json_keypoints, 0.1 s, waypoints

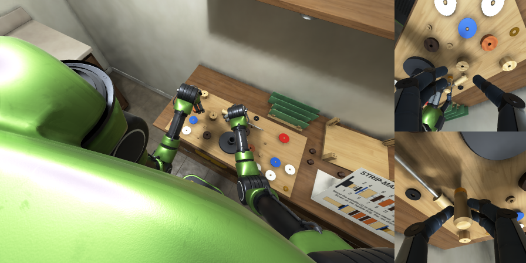R 591 83 96, 15 30 -94, -90 43 0, 20, tips 0 -17 145, 12 20 146, -12 20 146. L 502 250 205, 20 -23 -95, 76 65 0, 42, tips 0 30 145, 12 -29 146, -12 -29 146. Base. Camera 85 31 912, 35 20 -92, 50 -87 0
{"right": {"points": [573.7, 47.2, 209.0, 609.3, 74.8, 96.0, 572.9, 92.0, 95.9], "thumb": [0.0, -17.5, 145.0], "index": [11.5, 19.9, 146.1], "middle": [-11.5, 19.8, 146.1]}, "left": {"points": [477.7, 278.3, 319.1, 525.7, 270.4, 205.1, 478.1, 230.0, 205.0], "thumb": [0.0, 30.2, 145.4], "index": [11.5, -29.4, 146.4], "middle": [-11.5, -29.4, 146.4]}, "base": [0.0, 0.0, 0.000]}

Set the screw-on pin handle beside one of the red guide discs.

{"right": {"points": [573.9, 23.1, 238.3, 602.6, 54.2, 125.3, 579.4, 64.9, 125.2], "thumb": [0.0, -9.8, 142.4], "index": [11.5, 13.8, 144.5], "middle": [-11.5, 13.8, 144.5]}, "left": {"points": [478.5, 278.5, 319.1, 526.7, 269.9, 205.1, 478.5, 229.3, 205.2], "thumb": [0.0, 30.4, 145.9], "index": [11.5, -29.0, 146.3], "middle": [-11.5, -29.0, 146.3]}, "base": [0.1, -0.3, 0.000]}
